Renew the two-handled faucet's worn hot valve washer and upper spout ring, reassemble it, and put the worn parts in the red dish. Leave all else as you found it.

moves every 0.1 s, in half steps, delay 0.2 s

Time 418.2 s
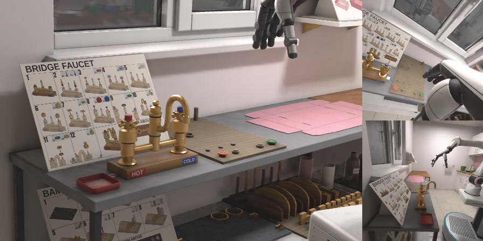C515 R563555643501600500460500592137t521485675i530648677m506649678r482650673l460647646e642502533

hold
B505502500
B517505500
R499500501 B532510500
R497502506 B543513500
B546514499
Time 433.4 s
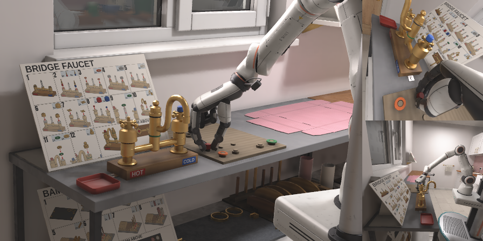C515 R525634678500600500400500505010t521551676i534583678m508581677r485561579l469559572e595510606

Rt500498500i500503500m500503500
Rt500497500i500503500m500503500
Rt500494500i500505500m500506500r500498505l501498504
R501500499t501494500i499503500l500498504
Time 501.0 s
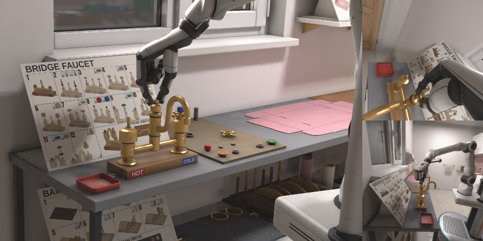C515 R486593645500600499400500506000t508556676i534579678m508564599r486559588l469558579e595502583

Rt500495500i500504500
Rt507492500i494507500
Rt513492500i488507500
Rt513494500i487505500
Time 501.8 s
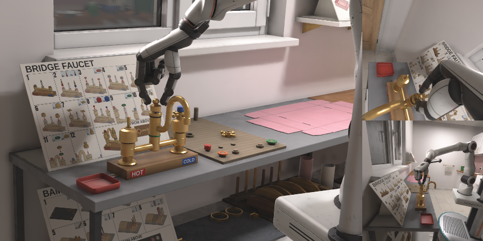C515 R486593644500600499400500506007t521547676i523586677m508564599r486559588l469558579e595502583

hold
Rt498510498i503491498
Rt497510498i504491498
Rt496511498i505490497
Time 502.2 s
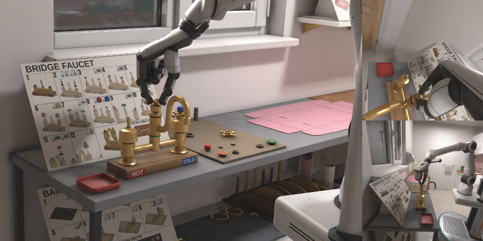C515 R486593644500600499400500506004t520549677i523583678m508564599r486559588l469558579e595502583

Rt496512498i505489497
Rt496513498i504488497
Rt498513498i503488497
Rt499512498i501488497
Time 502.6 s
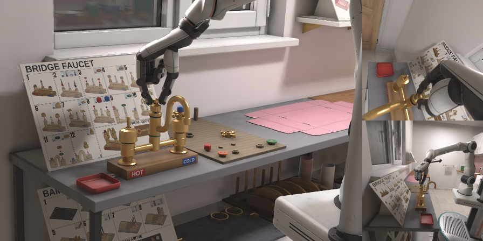C515 R486593644500600499400500506000t513552677i531581678m508564599r486559588l469558579e595502583

Rt497503499i503497499
Rt496500499i504499499
Rt495498500i504501500
Rt498496500i502502500
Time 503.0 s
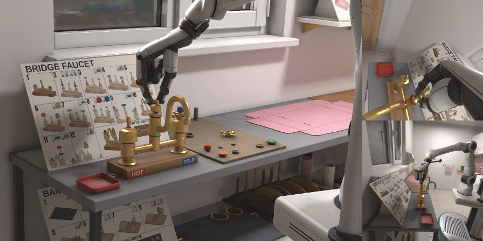C515 R486593644500600499400500506000t507555676i536579678m508564599r486559588l469558579e595502583

Rt504494500i496506500
Rt511492500i490508500
Rt514493500i487507500
Rt510497500i490502500
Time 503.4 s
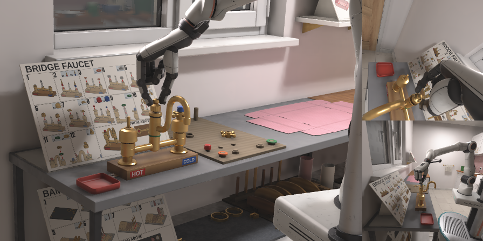C515 R486593645500600499400500506003t508550676i535583678m508564599r486559588l469558579e595503584

Rt505503499i495496499
Rt502509498i499490498
Rt502511498i501488498
Rt499510498i501490498
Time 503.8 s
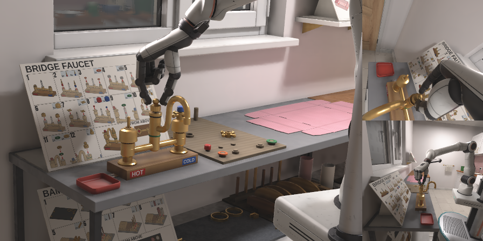C515 R486593645500600499400500506005t520547676i523584677m508564599r486559588l469558579e595502583

Ri502491497
Rt497510498i503491497
Rt497511498i505490497
Rt496512498i505490497
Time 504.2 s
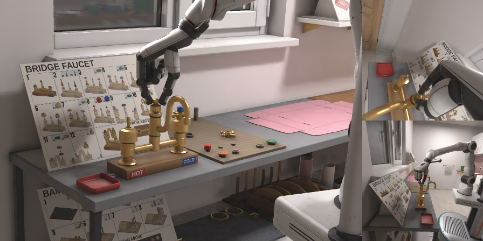C515 R486593644500600499400500506004t520548676i523583678m508564599r486559588l469558579e595502583

Rt497512498i505489497
Rt498512498i503488497
Rt500512498i502488497
Ri500489497
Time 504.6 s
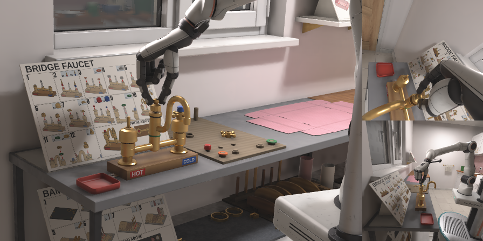C515 R486593644500600499400500506000t511553676i532580678m508564599r486559588l469558579e595502583

Rt497501500i502498500
Rt496498501i504501500
Rt496497500i503502499
Rt501495500i499505500
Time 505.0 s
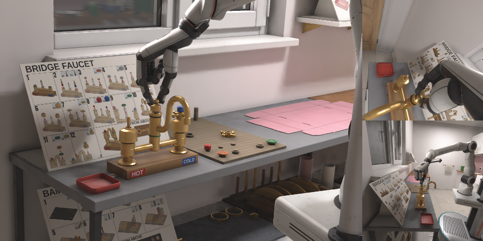C515 R486593644500600499400500506000t506554677i536578678m508564599r486559588l469558579e595502583

Rt508492500i493508500
Rt513492500i488507500
Rt513494500i488505500
Rt508501499i493499499
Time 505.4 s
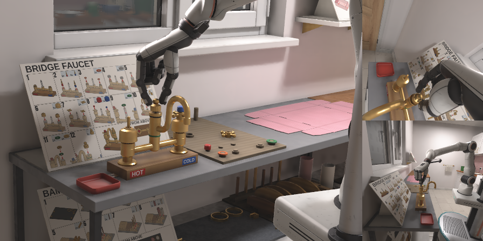C515 R486593645500600499400500506006t511548677i532585678m508564599r486559588l469558579e595503584

Rt504507499i498492499
Rt501512498i500488498
Rt499510498i501489498
hold
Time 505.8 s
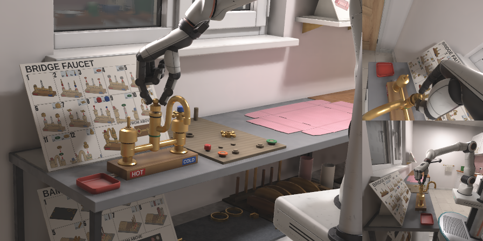C515 R486593645500600499400500506005t521548676i523584678m508564599r486559588l469558579e595502583

Rt498510498i503491498
Rt497511498i504490497
Rt496512498i505490497
Rt497512498i505489497
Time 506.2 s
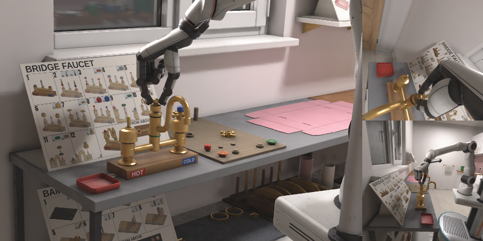C515 R486593644500600499400500506004t518549677i525583678m508564599r486559588l469558579e595502583

Rt498513498i504489497
Rt499512498i502488497
Rt501512498i501488497
Rt497502500i502497500
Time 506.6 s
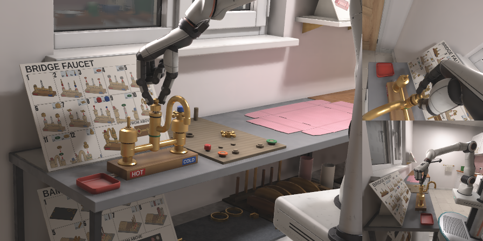C515 R486593644500600499400500506000t510554677i533580678m508564599r486559588l469558579e595502583

Rt496499500i504500500
Rt496498500i504502499
Rt499496500i501504499
Rt505493500i495506500
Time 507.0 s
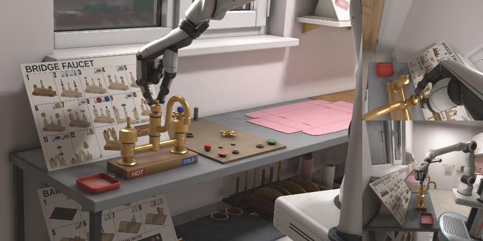C515 R486593644500600499400500506000t506554677i537579678m508564599r486559588l469558579e595502583

Rt511492500i489507500
Rt514493500i487506500
Rt510498500i491501500
Rt505504499i496495499
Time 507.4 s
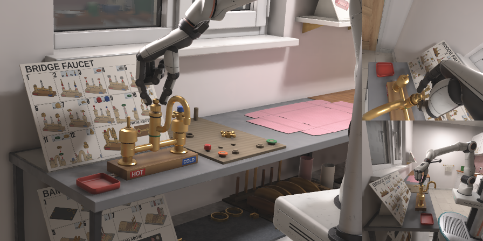C515 R486593645500600499400500506007t513547677i529586678m508564599r486559588l469558579e595503584

Rt502510498i500490498
Rt502511498i501489498
Rt499510498
Rt498510498i502490498
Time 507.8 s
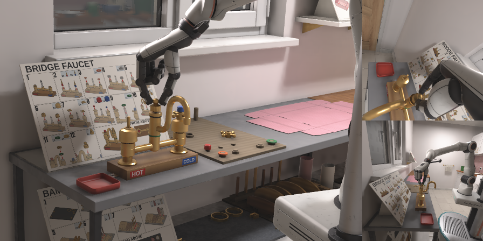C515 R486593645500600499400500506005t521548676i523584677m508564599r486559588l469558579e595502583

Rt497510497i504490497
Rt497511498i505490497
Rt497512498i505489497
Rt497513498i504489497
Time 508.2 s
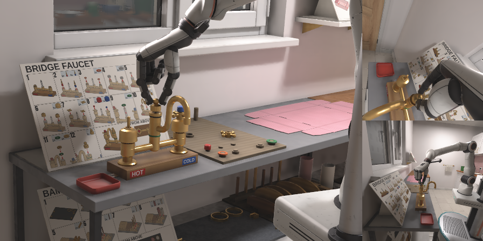C515 R486593644500600499400500506003t516549677i527582678m508564599r486559588l469558579e595502583

Rt499513498i503488497
Rt500512498
Rt502511498i500489497
Rt502506499i500494498
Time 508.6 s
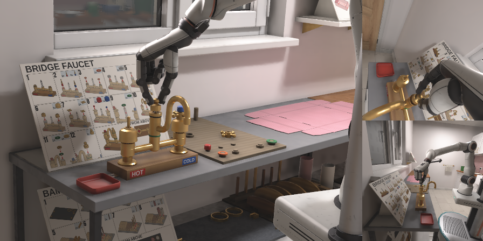C515 R486593644500600499400500506000t509554677i533579678m508564599r486559588l469558579e595502583

Rt499501500i503498499
Rt495498500i504502500
Rt497496500i502503500
Rt503493500i496507500
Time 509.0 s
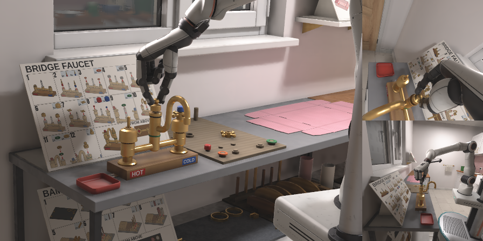C515 R486593644500600499400500506000t507555676i536578678m508564599r486559588l469558579e595502583

Rt511492500i490508500
Rt514493500i487507500
Rt499501500i501499500
Rt501500500i499500500m500499503r500499502l500500501
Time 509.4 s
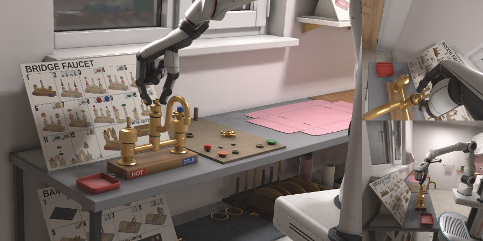C515 R486593645500600499400500506007t513547677i530586678m508564599r486559588l469558579e595503584

Rt506498500i495501500m500498506r500498505l501498504
Ri492503500l501498504
Rt504506500i496497500l501499504
Rt501506500
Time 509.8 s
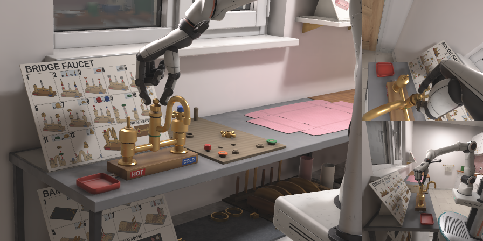C515 R486593644500600499400500506010t521545677i523588678m508562605r486557593l470556583e595502583

Rt500506500i500495500l500500501
Rt500499499
Rt500505499i500496499m500500499l500500499
Rt501509497i501493497m500500496r499500496l500500496
Ri501494498m500500495l501500496
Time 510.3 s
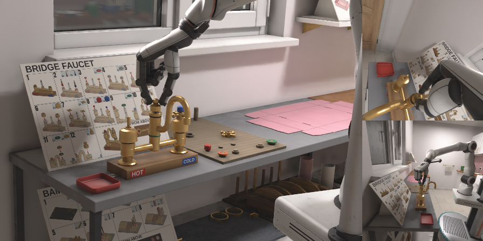C515 R486593644500600499400500506005t521548677i522585679m508562605r486557593l470556585e595502583

Rt501510497i501494498m500500495r500500496l501501496
Rt501509498m500500496r500500496l501501496
Rm500500496r500501496
Rm500500496r500501496l500501497
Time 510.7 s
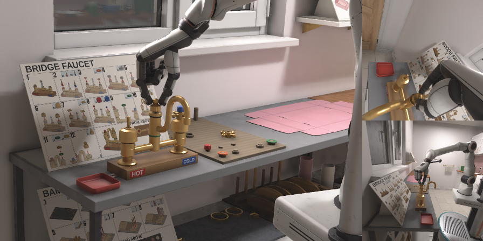C515 R486593644500600499400500506003t521549676i523584678m509562600r486556589l470556580e595502583

R503496500m500500496r500501496l500501497
R503494500m500500496l500501497
R503492500m500500496r500501497l500501497
R501490499
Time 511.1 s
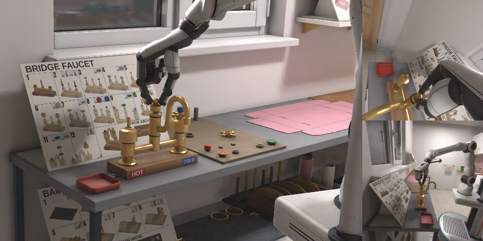C515 R486593645500600499400500506004t521549677i523584678m509562595r486557583l470558576e595502583

R501492499m500501497r499502499
hold
Ri501493498r499502499
hold
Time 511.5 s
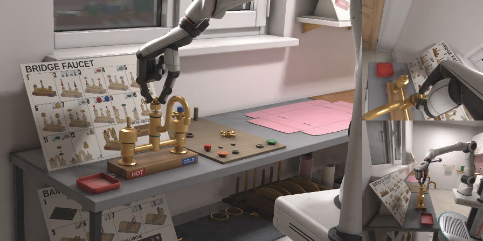C515 R486592644500600499400500506004t521549677i523584678m509563591r486558581l469559573e596502583

hold
R503484500
R506472503
R521466519
R538472538
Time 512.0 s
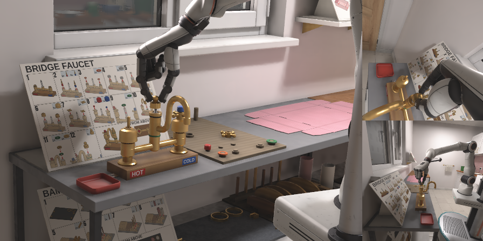C515 R486590645500600499400500506004t521549677i523584678m509564590r485560581l469559573e596502583

R555482559500500500500
R564494569
R570498575
R571500576
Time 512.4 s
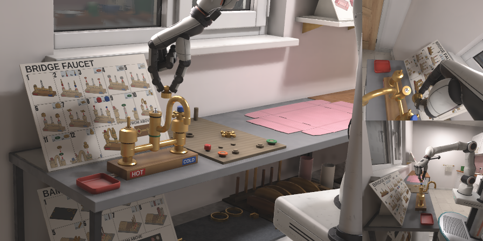C515 R497586656500600500400500506004t521549677i523584678m509564590r485560581l469559573e599502584

R571508576
R571518573
R570528566
R570538560501500499500
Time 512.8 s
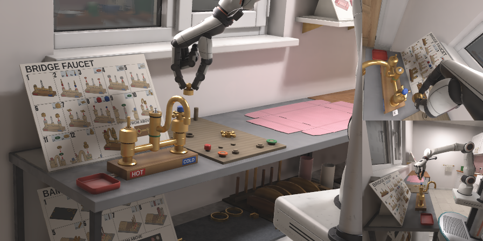C515 R512588672499600499400499506004t521549677i523584678m509564590r485560581l469559573e600503590

R569548556
R567552555
R567552555
R567552555
